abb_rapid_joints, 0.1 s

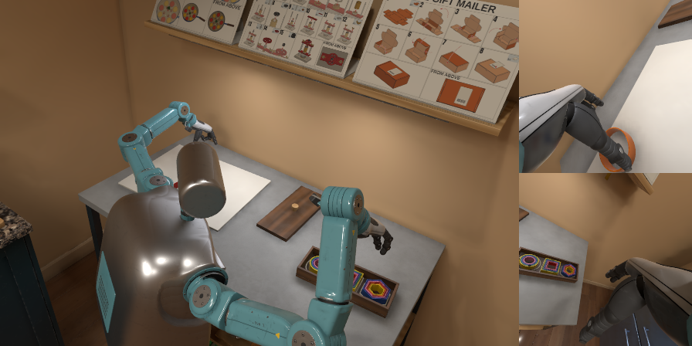R joints 145 63 -67 97 95 -116 35, 436 -363 390, 0 0 -100, 100 0 0, 96, tips 15 -12 123, 21 106 124, 4 106 125. L joints 104 98 -78 71 100 -65 -22, 440 690 100, 0 -1 -100, -99 -12 0, 72, tips 15 13 123, 16 -106 124, 6 -43 74. Torso joints 166. Base. Camera -149 -897 1110, 40 72 -56, 89 -45 6
T_ROB_R: MoveAbsJ [145.4,63.2,-66.7,96.8,95.0,-115.8,35.1], vmax, fine, tool0;
T_ROB_R: g_MoveTo 96.0;
T_ROB_R: Set_thumb [15.0,-12.0,123.1];
T_ROB_R: Set_index [21.2,105.6,124.3];
T_ROB_R: Set_middle [4.0,106.3,125.3];
T_ROB_L: MoveAbsJ [103.7,97.5,-78.0,70.5,100.5,-65.2,-21.9], vmax, fine, tool0;
T_ROB_L: g_MoveTo 72.2;
T_ROB_L: Set_thumb [14.8,12.5,122.8];
T_ROB_L: Set_index [15.5,-105.9,123.6];
T_ROB_L: Set_middle [6.3,-43.4,74.3];
Set_torso [166.2];
Set_base [0.0,0.0,0.0];

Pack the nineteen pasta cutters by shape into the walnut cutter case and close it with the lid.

T_ROB_L: MoveAbsJ [102.3,96.0,-79.8,61.1,105.2,-64.0,-31.2], vmax, fine, tool0;
T_ROB_L: Set_thumb [14.8,12.2,123.3];
T_ROB_L: Set_index [15.6,-105.9,123.7];
T_ROB_L: Set_middle [6.3,-44.0,74.0];
Set_base [0.1,-0.2,0.0];
